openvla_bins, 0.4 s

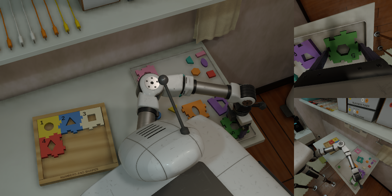R 367 112 1623, 0 55 83, 36 78 -51, 100. Base. Camera 1426, 1 -56 -83

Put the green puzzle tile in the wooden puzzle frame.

128 128 128 128 128 128 224 128 128 128
